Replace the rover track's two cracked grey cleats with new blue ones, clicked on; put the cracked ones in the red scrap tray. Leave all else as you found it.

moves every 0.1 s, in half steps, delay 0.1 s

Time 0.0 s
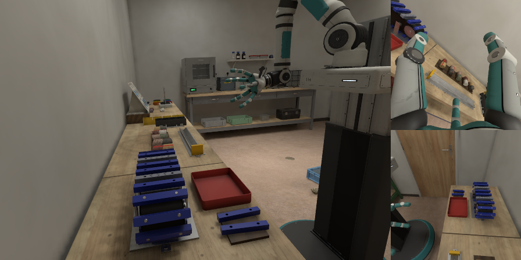C515 R549521513404519480483517597158t500410647i585472647m553573647r447573647l415472647e614408518

hold
B504501500
B515502500
R498500498 B528503500
B537505500
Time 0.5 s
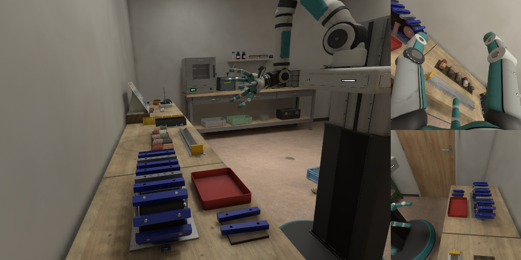C515 R544521512404519480483517597158t500410647i585472647m553573647r447573647l415472647e609408516

B539505501
B533505501
B521503500
hold
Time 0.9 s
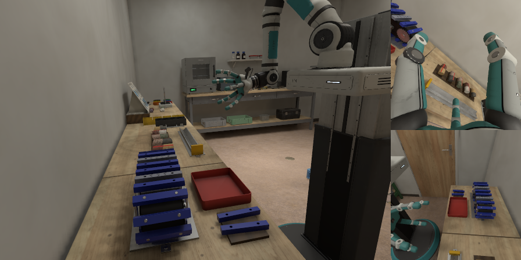C515 R529521505404519480483516597158t500410647i585472647m553573647r447573647l415472647e596408511

hold
hold
hold
hold
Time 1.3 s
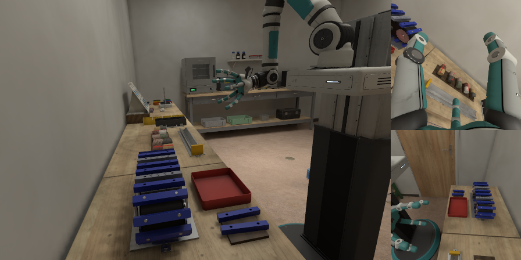C515 R531521506404519480483517597158t500410647i585472647m553573647r447573647l415472647e596408511

hold
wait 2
Ri501500500l499500500
Ri507498497l493498497
Ri514496493l486496493
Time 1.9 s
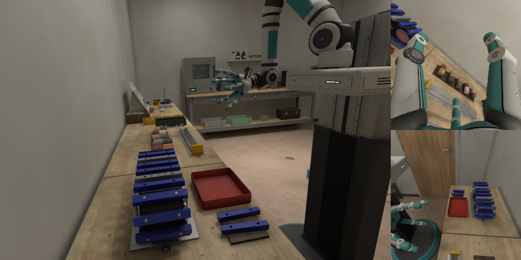C515 R530521506404519480483517597158t500410647i586472647m553573647r447573647l414472647e596408511

Ri523493485l477493485
Ri519494487l481494487
hold
Ri507497494l493497494
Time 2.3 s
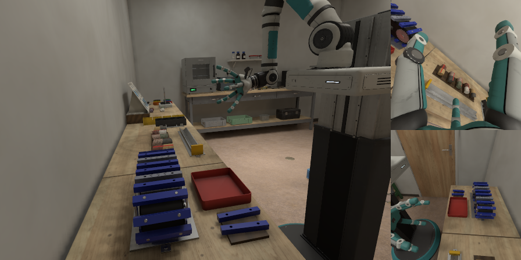C515 R530521506404519480483517597158t500410647i609465633m553573647r447573647l391465633e596408511

hold
hold
R487502483505480497500t500503500m498498500r502498500
R473504463512458492500t500506500m496495500r504495500
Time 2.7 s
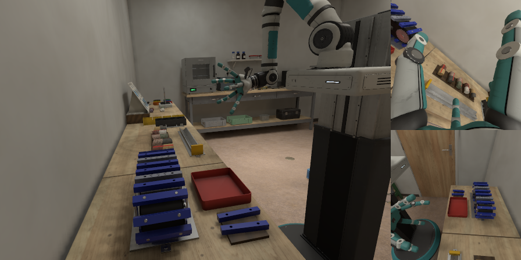C515 R530521505404519478481516597158t500410647i612463630m553573647r447573647l388463630e595408510

R463504453520446486500t500509500m495493500r505493500
R460504448528440484500t500510500m494492500r506492500
R460504448537438482500t500510500m494491500r506491500
R462504451543442483500t500507500m494491500r506491500
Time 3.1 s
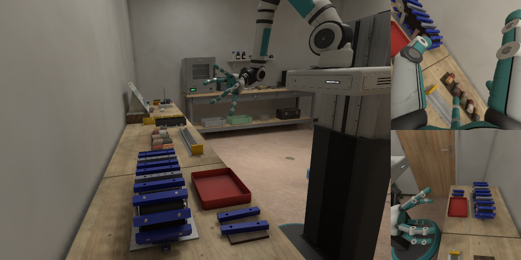C515 R523523494423534447445504583142t500421647i612463629m546564647r454564647l388463629e592404502

R464502451546446486500t500505500m494491500r506491500
R466502451550448487500t500505500m494491500r506491500
R466502451554450489500t500506500m494491500r507491500
R466502449555452494500t500507500m493491500r507491500
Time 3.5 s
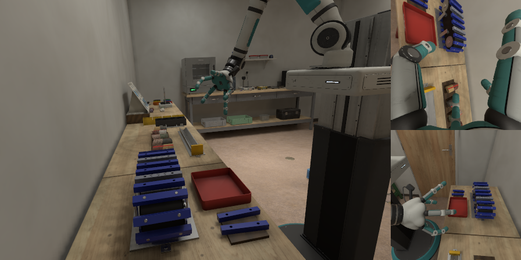C515 R515525484452563439416487553119t500429647i612463629m539553647r461553647l388463629e590399488

R467502447558454499500t500508500m493491500r507491500
R467502446559456501500t500508500m493491500r507491500
R465504445560458507500t500508500m493491500r507491500
R467504446559460513500t500508500m493491500r507490500
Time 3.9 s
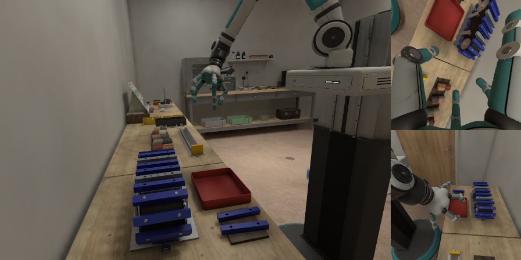C515 R508526473470586458405473513096t500438647i612463629m531543647r469543647l388463629e590396475

R469504446559462521500t500508500m493490500r507490500
R471504448557466529500t500509500m493490500r507490500
R473506447551466536500t500510500m493490500r507490500
R474506451546468541500t500511500m493490500r507490500
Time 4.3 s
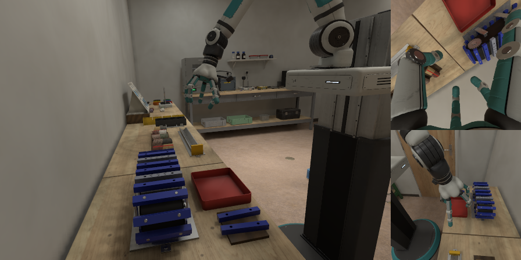C515 R501528462461591488413460472070t500449647i612463629m523532647r477532647l388463629e592394464

R481506465532476530500t500511499m493490499r507490499
R489504477515484516500t500512499m493490499r507490499
R490502481506488510500t500512500m496495500r504495500
R491500484506488510500t500512500m497496500r503496500
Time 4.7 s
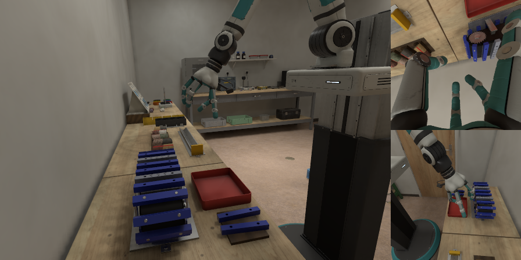C515 R496529454446584498428452450043t500463646i612463629m515521647r485520647l388463629e590395460

R491502484506486511500t500511500m498497500r502497500
R492502482506486510500t500511500m498497500
R490502481506488510500t500503498m497496498r503496498
R489500483506488510500t500512494i496502504m492489494r508489494l504502504
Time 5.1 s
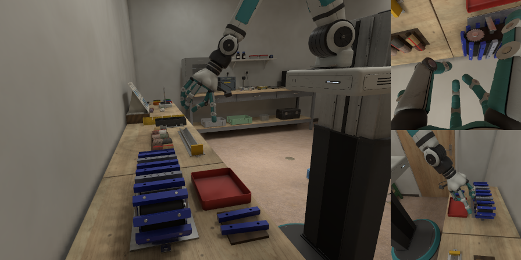C515 R493530450440580496437450440028t500477647i612463629m513517647r488517647l388463629e588396459

R478504469512476503500t500502500i501500500m499500500r500500501l499500500
R457508437521456490500t500503499i499500500m499498499r501498499l500501500
R443512418526446475500t500508496i498501501m496494496r504494496l502501501
R441512417524444464500t500498502i501500499m503503502r498503501l499500499
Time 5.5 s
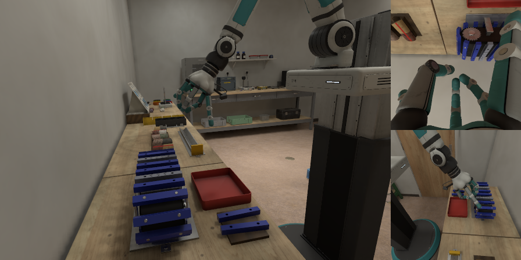C515 R486532440444582491453460422018t500481644i610464631m509513645r491513645l389464631e581400455

R445512424524446458500t500500501i503499497m500500501r500500501l498499498
R452514430520448457500t500494505i502499498m504507504r495507504l498499498
R455516437519452459500t500497502i504499496r497504502l496498496
R458522441516454465500i503499498
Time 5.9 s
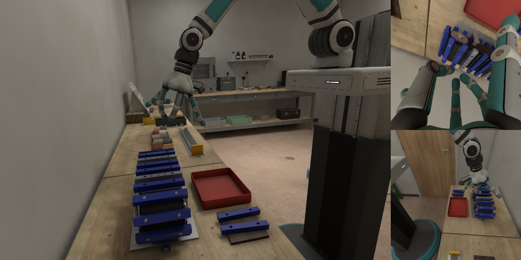C515 R476536424475596491479486403020t500481646i608465634m510514646r490514646l392465633e566413447

R460528442515454471500i505498495l496499496
R465538447511456478500i504499496l496499496
R470550452509460486500i503499497
R478550469506472493500
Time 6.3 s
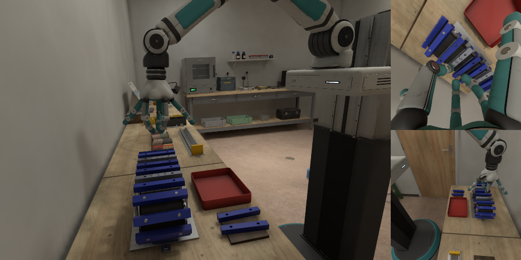C515 R468543411498600497511498401024t500480647i612464630m511516647r488516646l390465632e554433439

R489542485502488498500
R497524497502498500500
R500510502
hold
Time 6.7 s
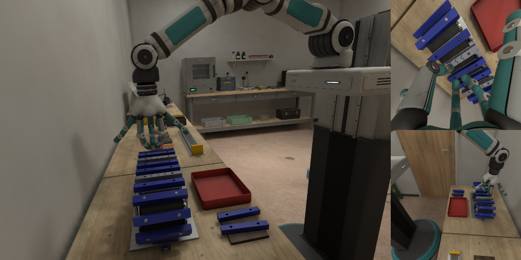C515 R465551408500600501520500402024t500480647i613463629m511516647r488516646l390464632e551441437

hold
hold
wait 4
R503496503
R503496505
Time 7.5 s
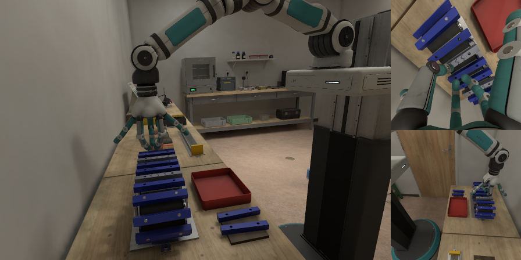C515 R465551408500600500520500402024t500480647i613463629m511516647r488516646l390464632e551440437

hold
hold
hold
R508514508
R515530514
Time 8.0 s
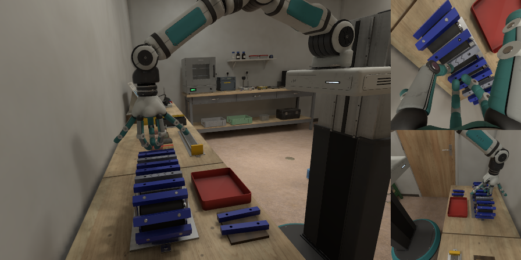C515 R465551408500600500520500402024t500480647i613463629m511516647r488516646l390464632e551440437

R513536513
R508532510
R505528505
R502524502
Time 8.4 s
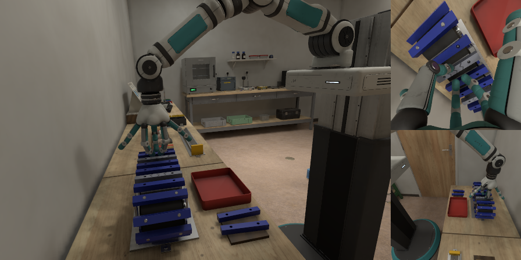C515 R468559410500600500520500402024t500480647i613463629m511516647r488516646l390464632e550443437

R502518502
R502512502
R502506502
hold
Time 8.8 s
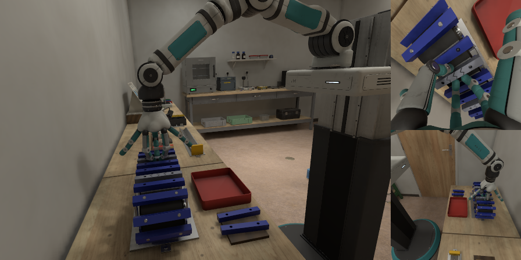C515 R467563410500600500520500402025t500480647i613463629m511517647r488516647l390464632e549445437

hold
hold
Rt500504500m498497500r502497500l497499497
Rt500505500m497496500r503496500
Rt500505500m497495500
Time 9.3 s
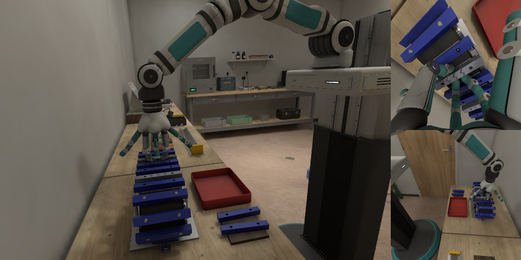C515 R467563410500600500520500402021t500482647i613463629m511515647r489515647l390464632e549445437

Rt500502498m498497498r502498498
Rt500512492i496501503m493490493r507490493l499500499
Rt500521486i494502505m488483487r512483487l502501502
R501496504t500525483i494502505m486480484r514480485l505502505
